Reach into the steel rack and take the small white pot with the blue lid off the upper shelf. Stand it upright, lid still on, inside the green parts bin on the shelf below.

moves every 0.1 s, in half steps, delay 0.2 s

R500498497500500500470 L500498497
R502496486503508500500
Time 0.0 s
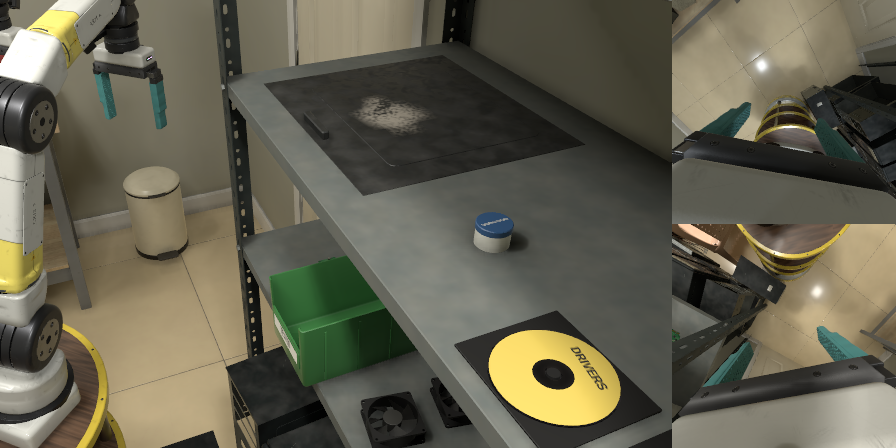C535 R401650559500600500407500537110e381608477 L329650588500600500593500463110e288608514

R510490468507520498500
R521480443511536497500
R531472422515550495500
R536466411518558495500
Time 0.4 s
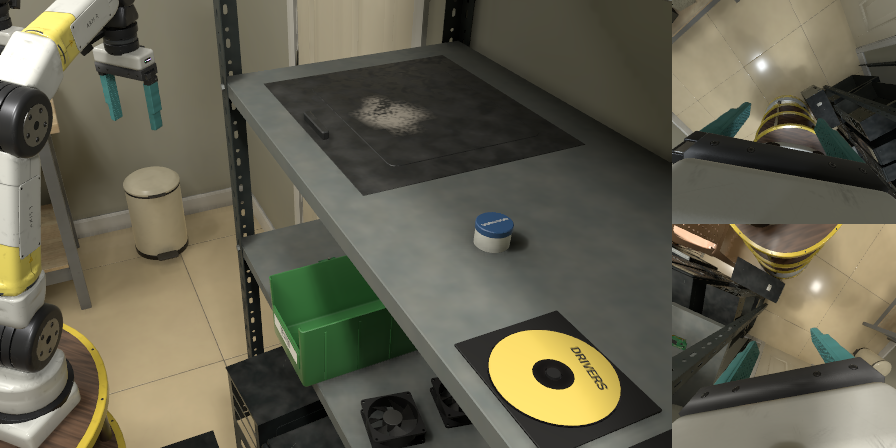C535 R404648552502600504414499551080e380607468 L329650588500600500593500463110e288608514

R540462407517562497500 L499500499
R545460408518564498500
R546458409520564499500
R548456408521562498500
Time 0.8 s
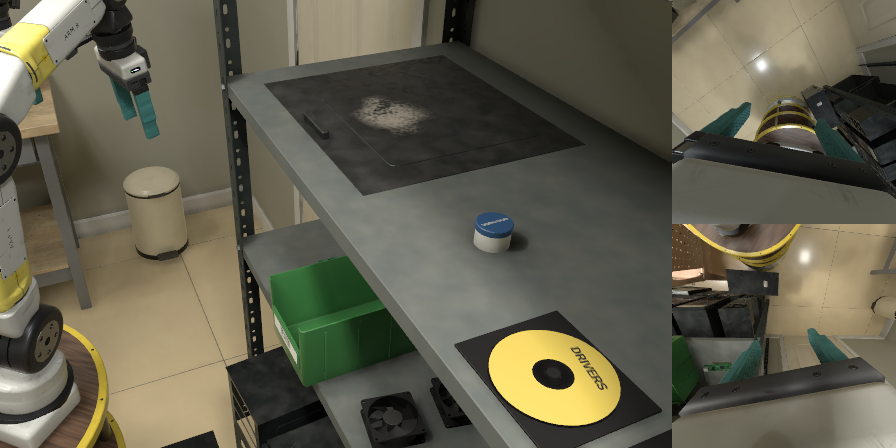C535 R413640533509598516447491584080e375608447 L329650588500600500593500463110e288608514

R549456409523562499500
R551456410521562501500
R555456412523562502500
R556456413524562501500
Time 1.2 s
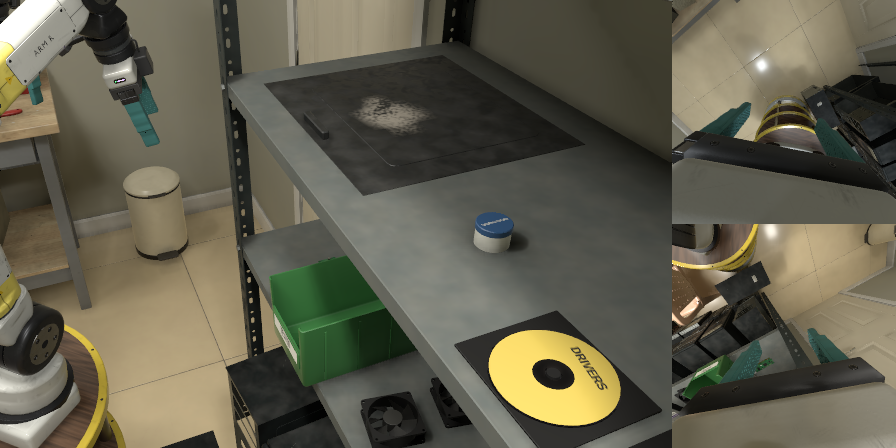C535 R424631512520595526492475597080e368611432 L329650588500600500593500463110e288608515

R556456413524562501500
R561456414526562502500
R564456417528560502500
R564456417528560502500
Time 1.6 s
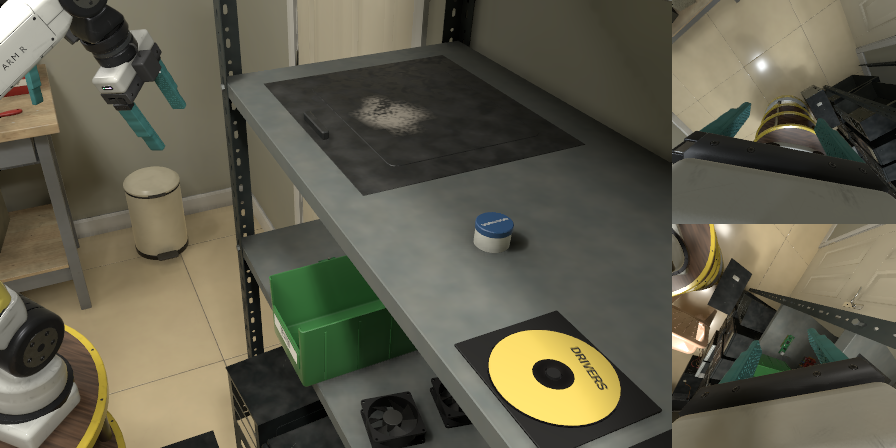C535 R437621493532589532537458583080e361612427 L329650588500600500593500463110e288608515

R566458417528560502500e492498503
R571460418530560500500
R572462420531558502500
R574464421533558500500
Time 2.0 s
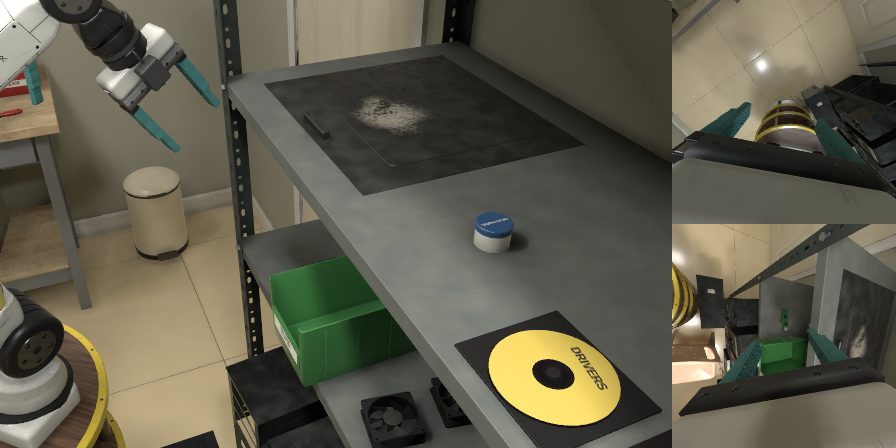C535 R452612475546582533568443546080e359612428 L329650588500600500593500463110e288608515

R575466422533558500500
R578468422534558499500
R581470422535558497500
R582474423538556497500
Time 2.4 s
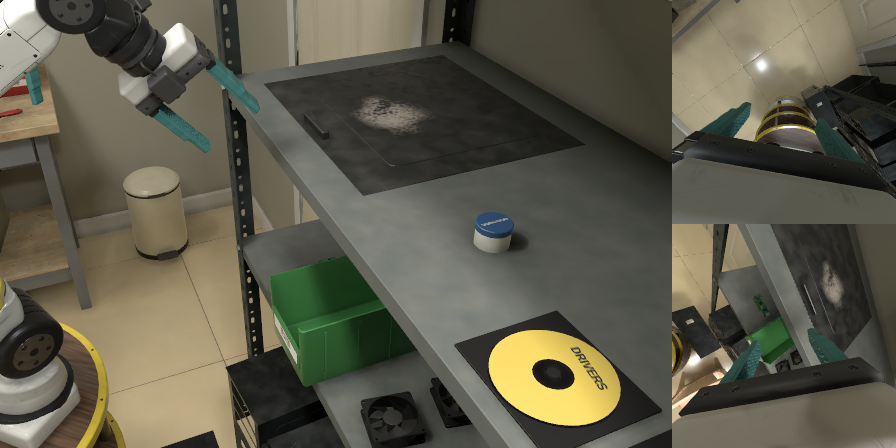C535 R467605460557576531579439503080e361611432 L329650588500600500593500463110e288608515

R585476426538554497500
R588480426538554494500e546496527
R591484429539554493500
R584490436537548493500
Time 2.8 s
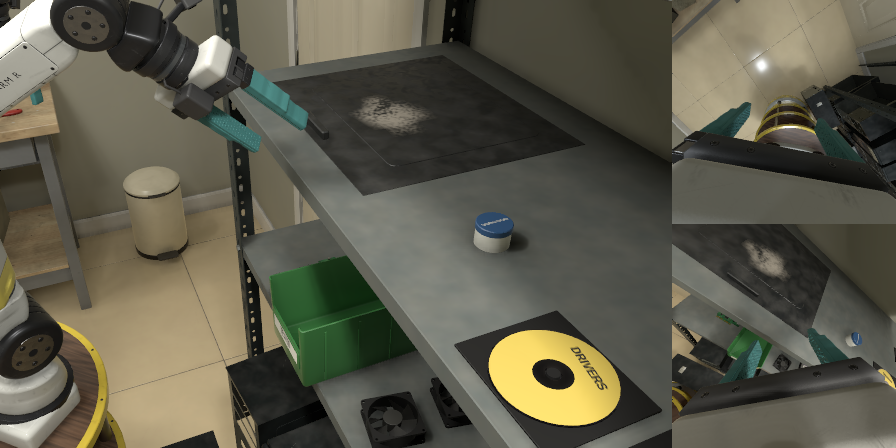C535 R488599442572566523566446448080e372609440 L329650588500600500593500463110e288608515

R573494448531540493500e562500563
R563492452528536493500e577506582
R569494449529538492500e595518577
R584500442534542490500e601530547
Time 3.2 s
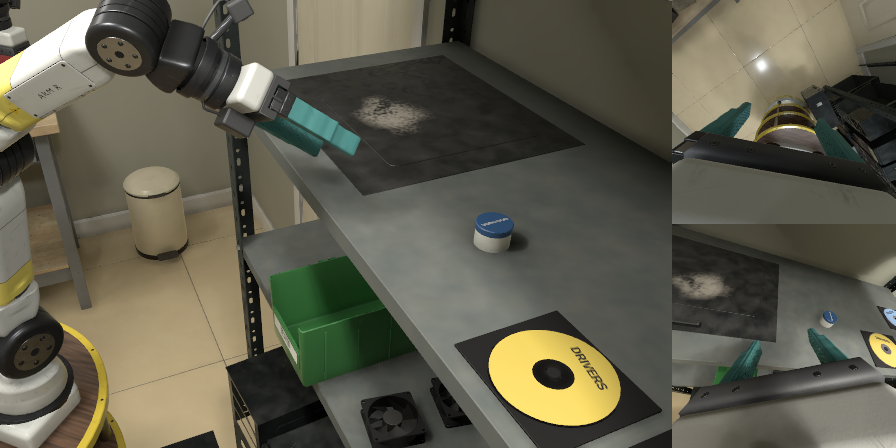C535 R504598430580558514542462418080e387609453 L329650588500600500593500463110e288608515

R594506437538544489500e594536516
R595510439541544486500e584538501
R587512447536540485500
R568510459528530488500
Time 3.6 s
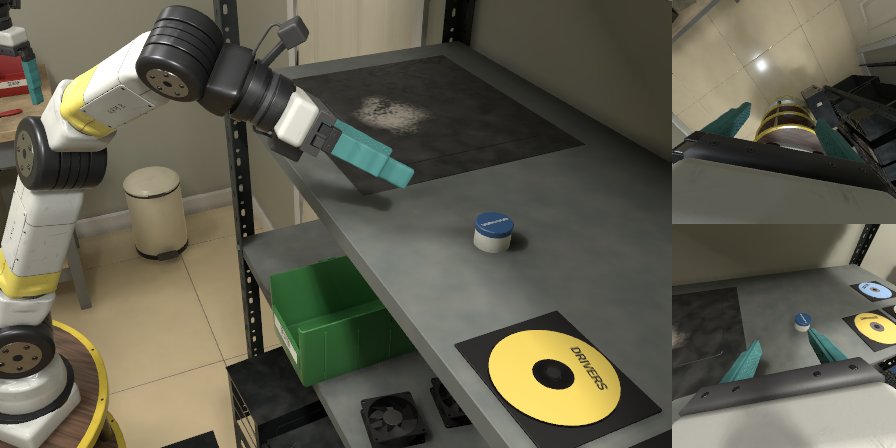C535 R524599417587549501510485402080e408617458 L329650588500600500593500463110e288608514

R543506474519520491500
R518502489
hold
hold
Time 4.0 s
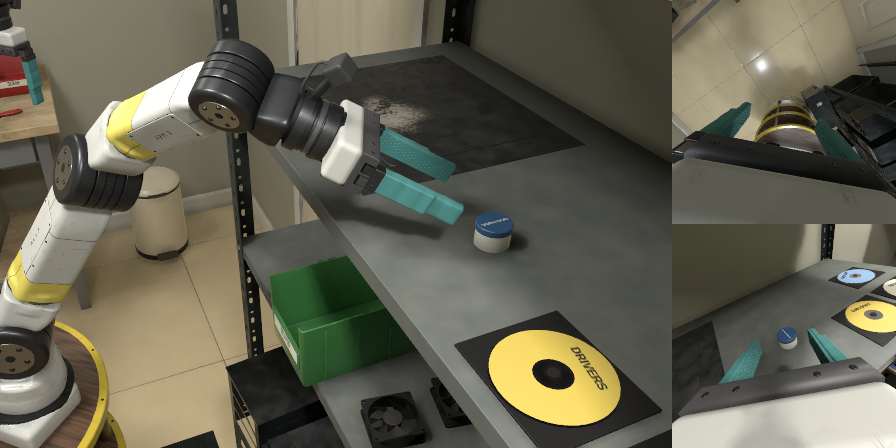C535 R535602411589544494493500400080e416622457 L329650588500600500593500463110e288608514

R497498497
hold
hold
R497498500
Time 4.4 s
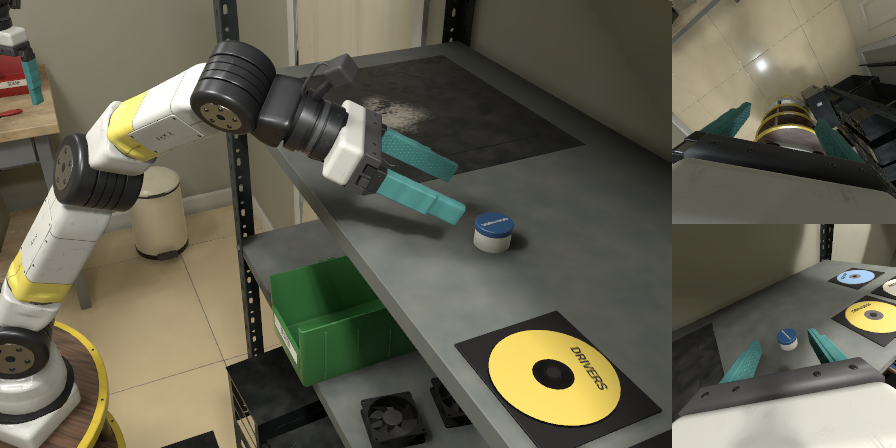C535 R535602411590544494493500400080e416622457 L329650588500600500593500463110e288608514

hold
R494496500
R493494499
hold
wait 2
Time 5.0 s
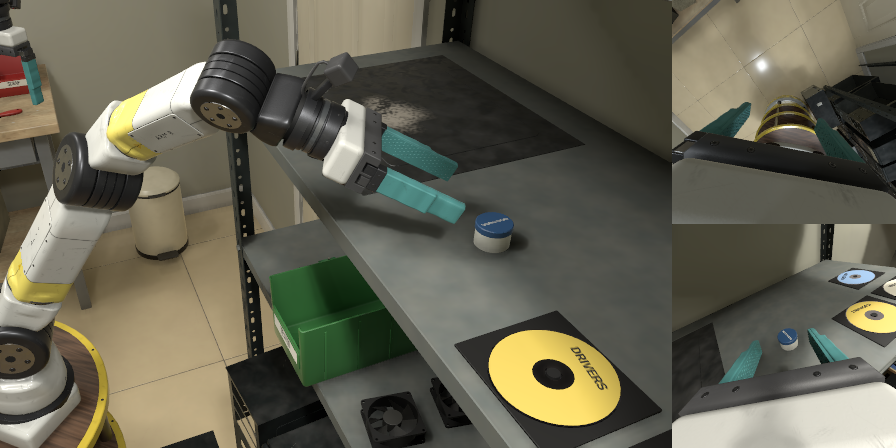C535 R535601411590544494493500400080e416621457 L329650588500600500593500463110e288608515

R513508495
R528520493500500500484
R539528493
R545528493500500497500
R545526493
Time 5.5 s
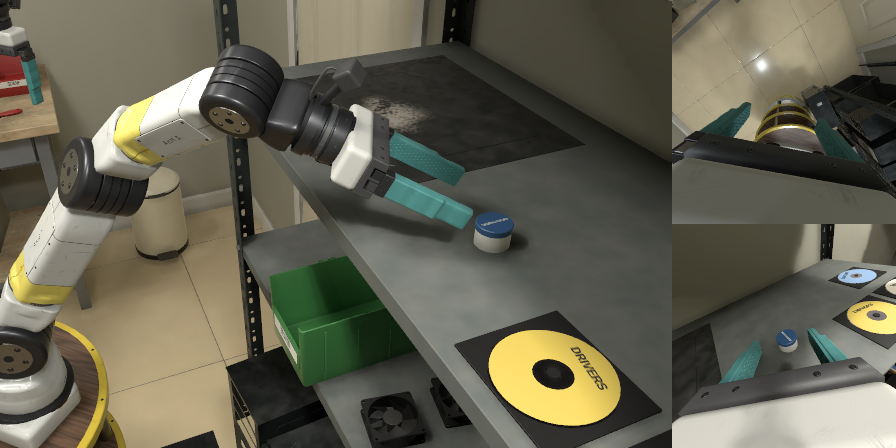C535 R540604410589544494493500400080e420625455 L329650588500600500593500463110e288608515

R538522494
R531516496
R525512496
R513506495
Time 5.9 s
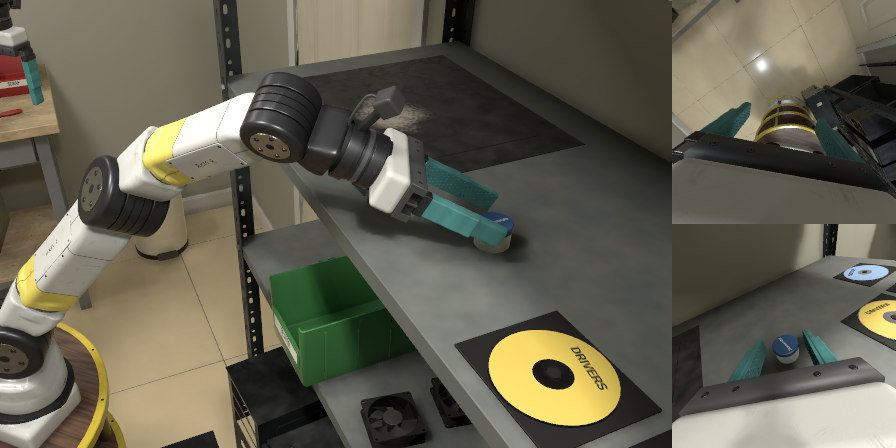C535 R549610409590544494493500400064e427631450 L329650588500600500593500463110e288608515

hold
hold
R497496500501502499471
hold
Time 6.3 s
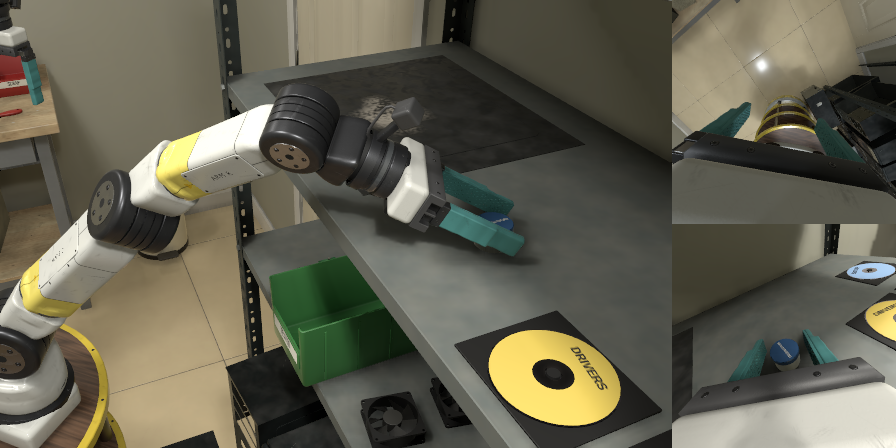C535 R552612409590543494493500400064e429633449 L329650588500600500593500463110e288608515

R496498499500500500500
hold
hold
hold
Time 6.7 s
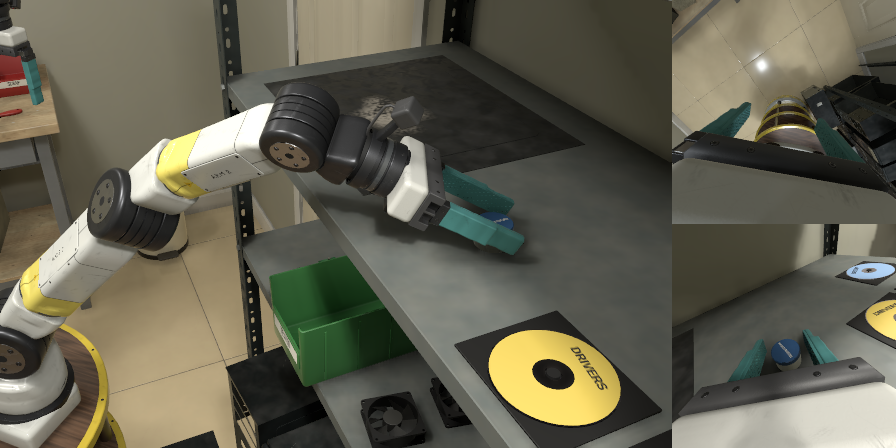C535 R552612409590543494493500400045e429632449 L329650588500600500593500463110e288608514

hold
R496498499500500500492
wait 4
R497498497
hold
hold
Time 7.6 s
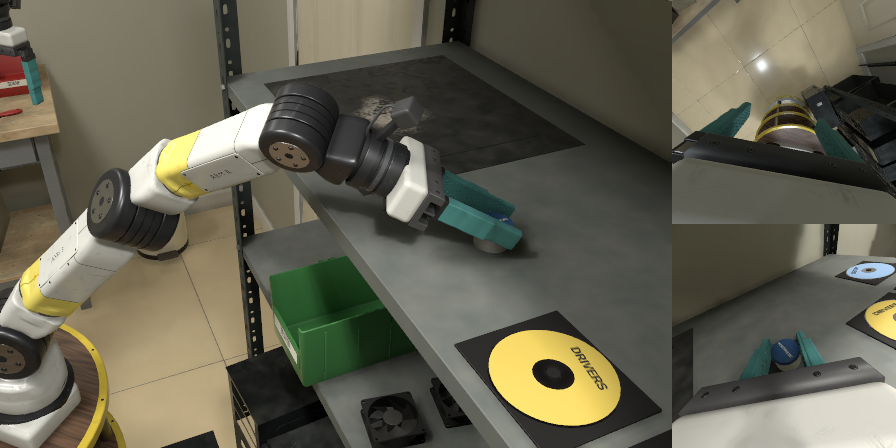C535 R552612409590543494493500400043e429632449 L329650588500600500593500463110e288608514

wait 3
Re489490498
Re484488493
Re480484489
Re475482485
Re471478481
Re467476477
Re465474473
R494496497e461472469
R480484498
R463470501497498500500
R441454513497496500500
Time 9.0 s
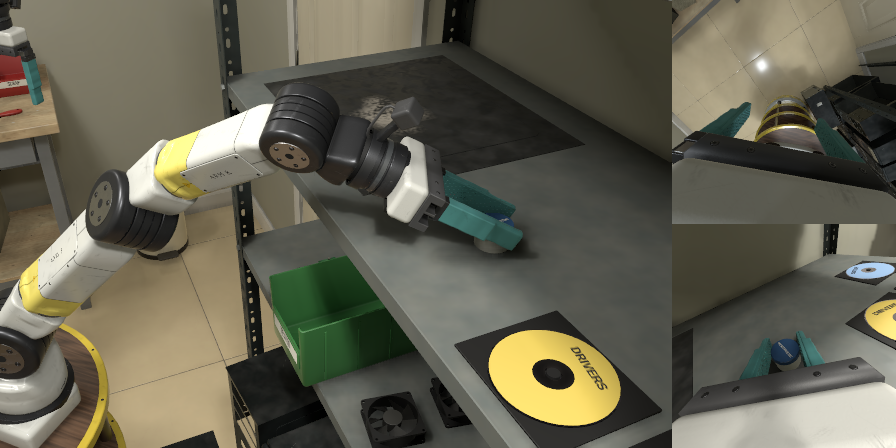C535 R552612408590543493492501400043e426630446 L329650588500600500593500463110e288608514

R425452513500496500500
R421472511500494500500
R413486514500490500500
R409492516501490501500
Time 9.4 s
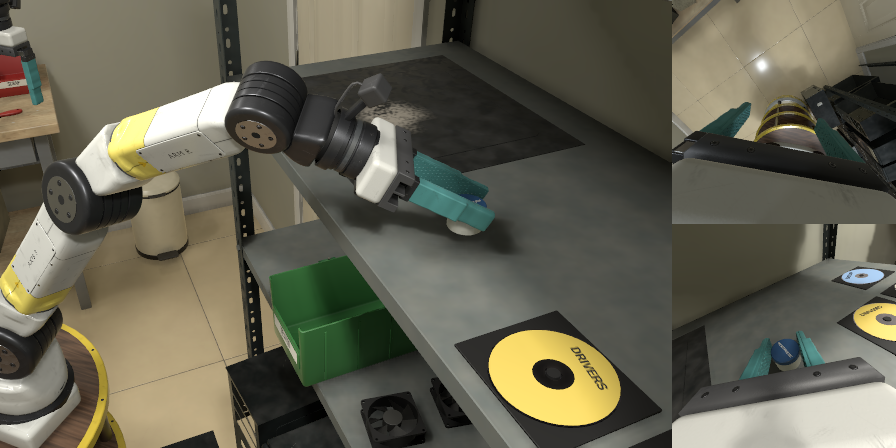C535 R542605410590543495494500400043e415622447 L329650588500600500593500463110e288608515

R406494516500490503500
R406496516500490503500
R404496518501490501500
R402496521500488500500
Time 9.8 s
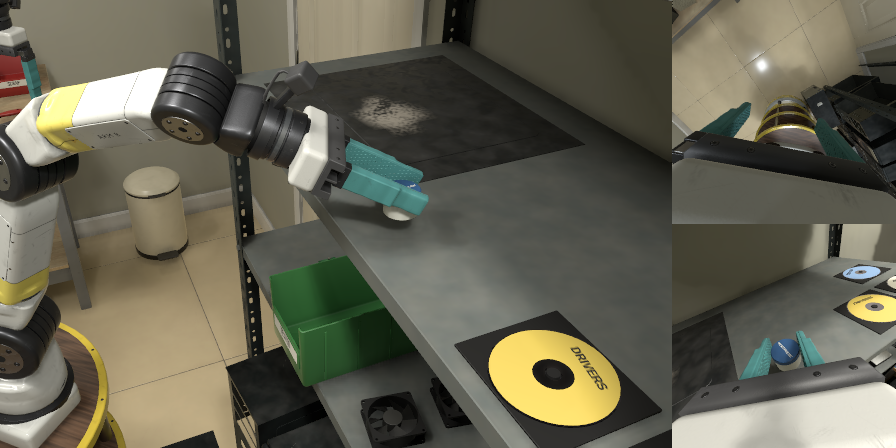C535 R520603414590543502502500400043e387609452 L329650588500600500593500463110e288608515

R400498522499488501500e407488506
R405512526500488503500
R409530530500488503500
R421548538501486501500
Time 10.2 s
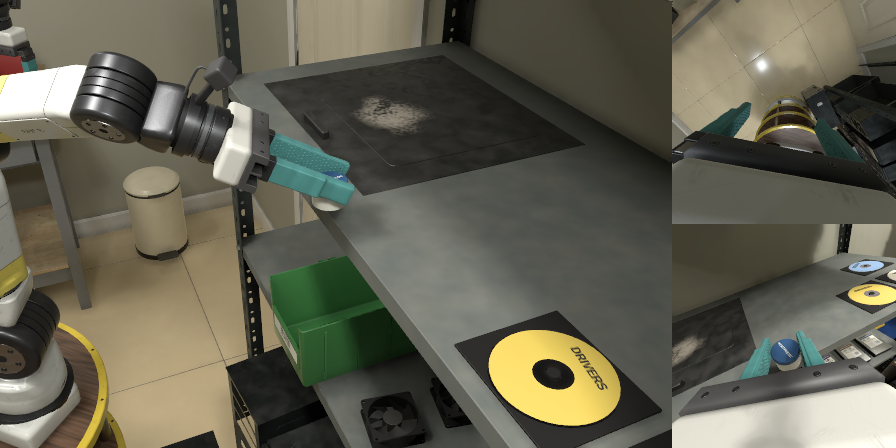C535 R499603419590543509511500401043e365606453 L329650588500600500593500463110e288608515

R436566542501486501500
R458580543500488503500
R473588543499488501500e455506504
R482592543499488501500e471504514
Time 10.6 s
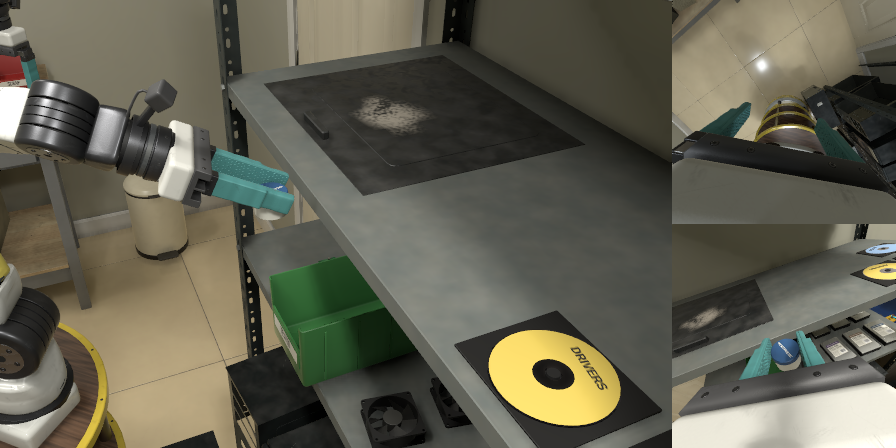C535 R484615428588543518520500402043e346608453 L329650588500600500593500463110e288608515

R484594540501490501500e481502518
R484594537501490501500e483502509
R483594536500490500500e487502502
R481594532500490500500e492502500
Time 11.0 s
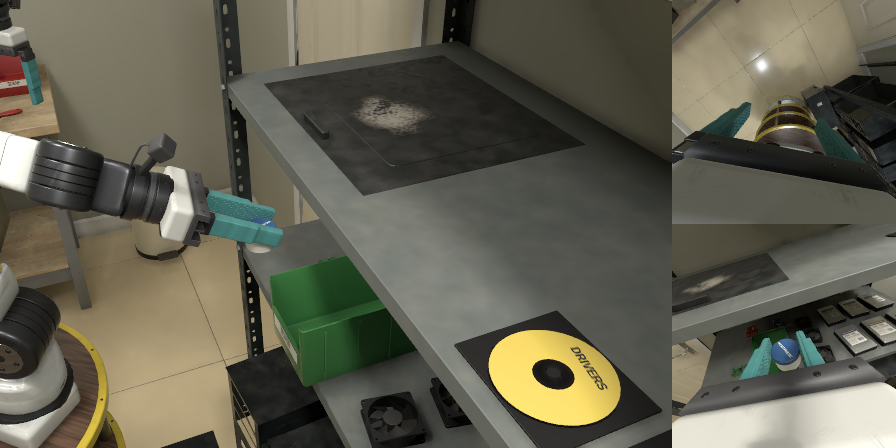C535 R480636438586543525528500404043e340608455 L329650588500600500593500463110e288608515

R478596526500490503500e500500497
R478594518500490503500e506498497
R476590508500490500500e514498497
R477574501500492500500e514498494
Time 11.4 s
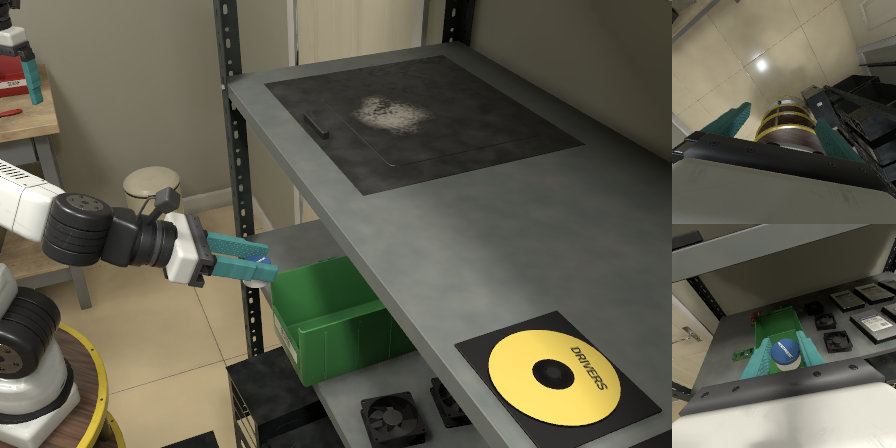C535 R476658445584544532535500406043e340609455 L329650588500600500593500463110e288608515

R481552496500494500500
R488528495
R496508496
hold
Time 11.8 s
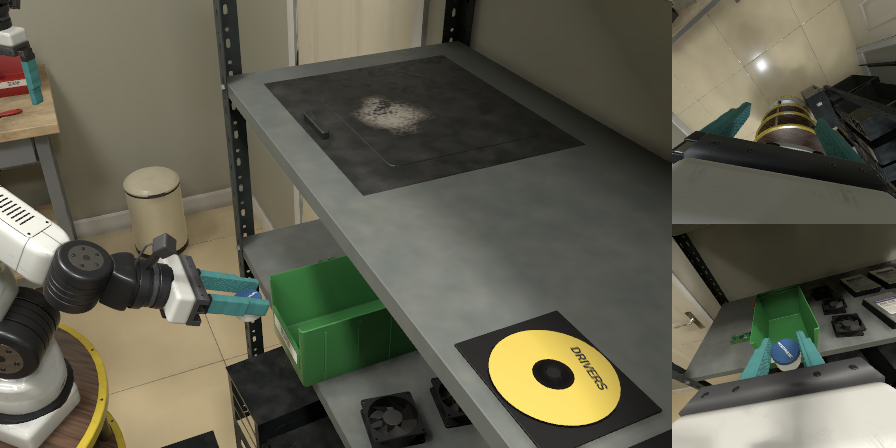C535 R472672446582543536540500408043e342608453 L329650588500600500593500463110e288608515

hold
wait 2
R500500497
hold
R500500497
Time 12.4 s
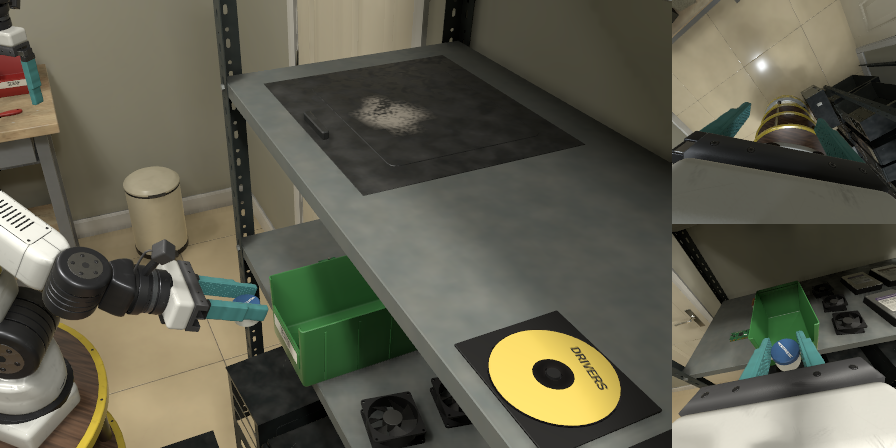C535 R472673446582544536540500408043e342608453 L329650588500600500593500463110e288608515

hold
hold
R519500506
R542504517
R563508526
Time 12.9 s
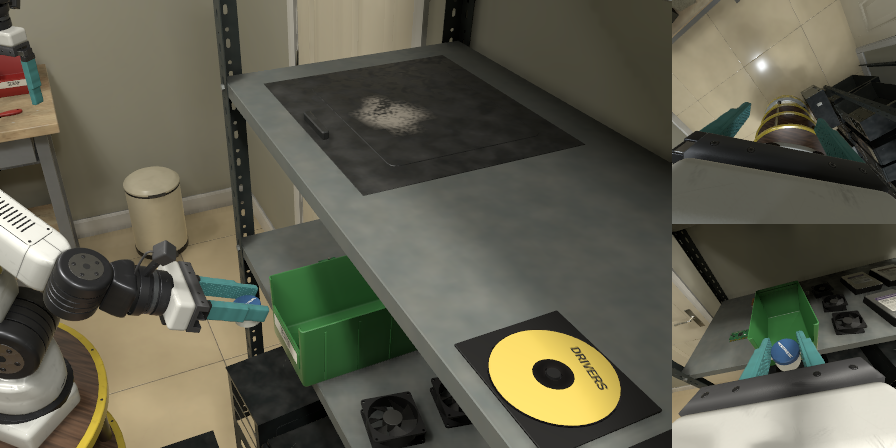C535 R473673446582544536540500408043e344608452 L329650588500600500593500463110e288608515

R575506531
R579508535
R578508537
R579510535
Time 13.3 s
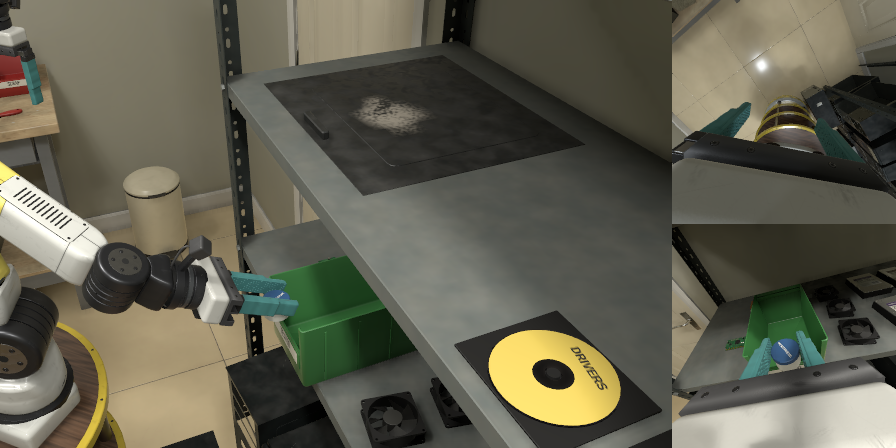C535 R488675453582544537541500409043e359606451 L329650588500600500593500463110e288608515

R579512535
R575520534
R572526531
R566530529
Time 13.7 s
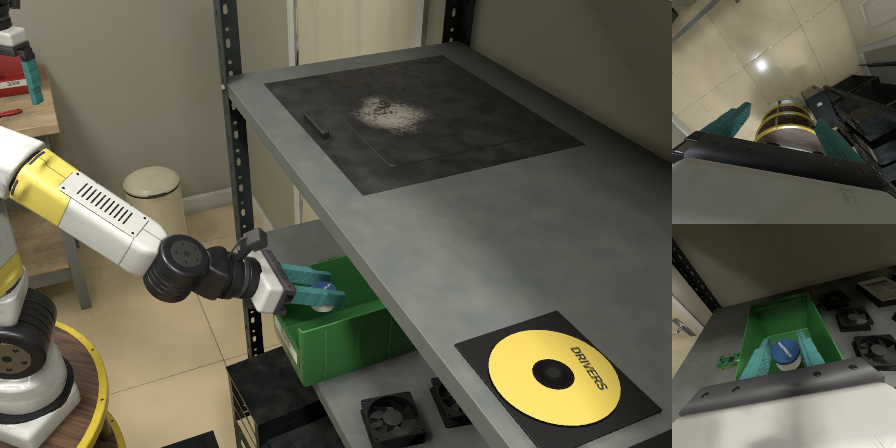C535 R506678461582544536541500409043e376607453 L329650588500600500593500463110e288608515

R559536525
R550538522
R543540518500502500500
R532540513
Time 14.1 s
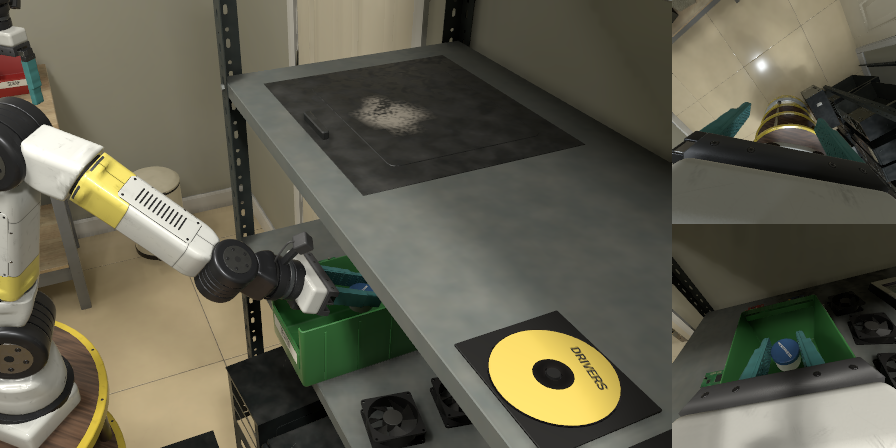C535 R520686467582544537541500409043e392610456 L329650588500600500593500463110e288608514

R520540508
R511534502
R504530501
R500526500
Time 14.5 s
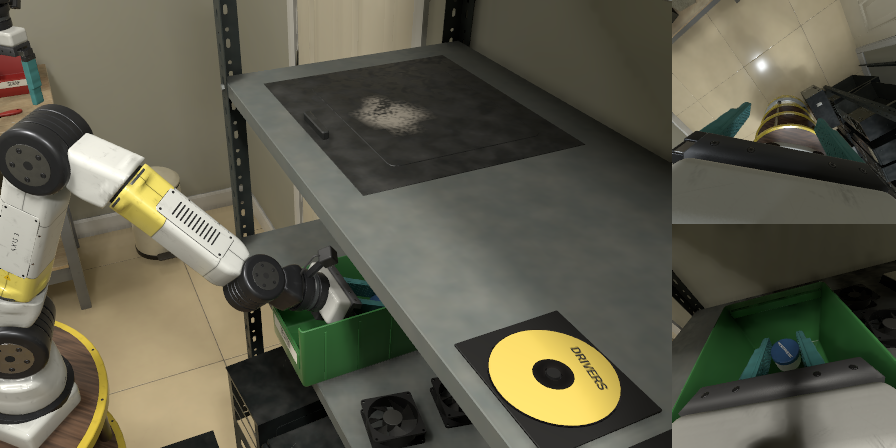C535 R527695470582544536540500408043e402614459 L329650588500600500593500463110e288608514

R499520499
R496510499
R496502499
hold
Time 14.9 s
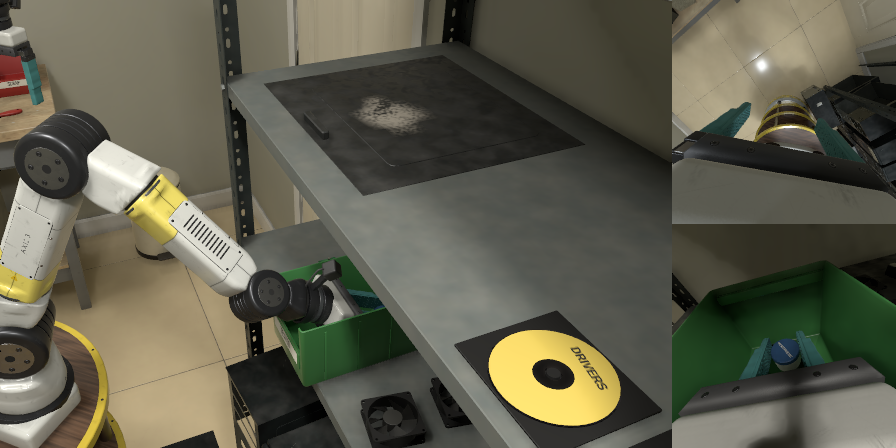C535 R528701471582544536540500408043e405615459 L329650588500600500593500463110e288608514

hold
R499498499500500500519
hold
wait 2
R496498499
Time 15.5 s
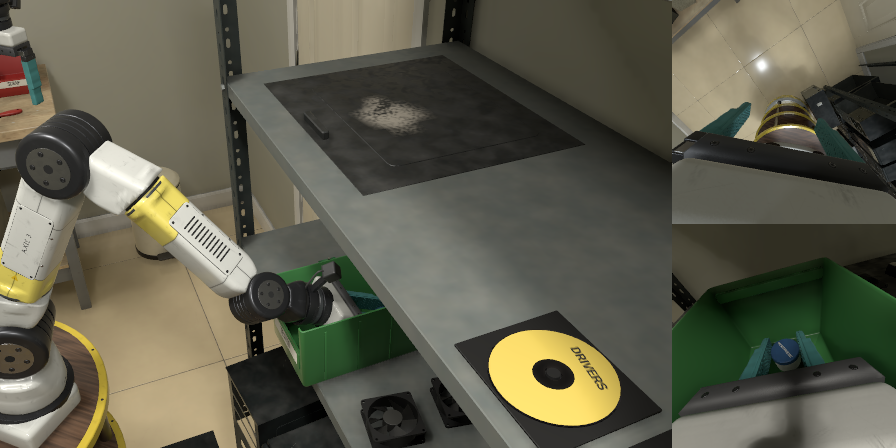C535 R528701471582544536540500408048e405615460 L329650588500600500593500463110e288608514

hold
R494486497
R493468496
R486452492
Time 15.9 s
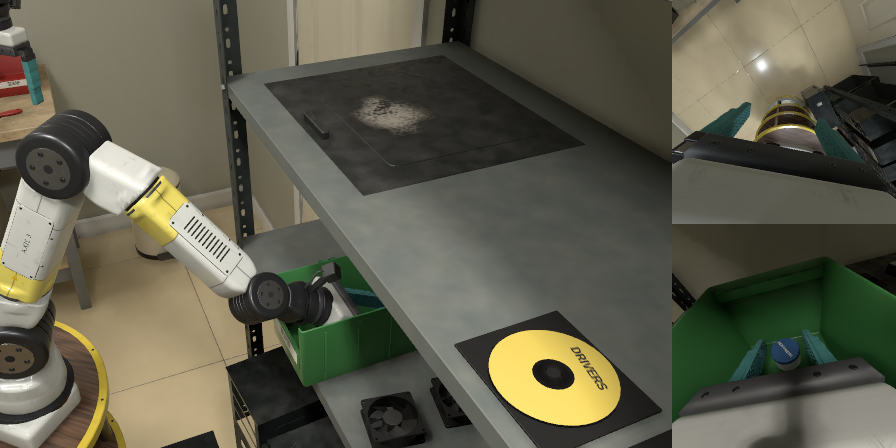C535 R528701471582544536540500408062e404615459 L329650588500600500593500463110e288608514

R477442490
R465442484
R453446480
R442450474
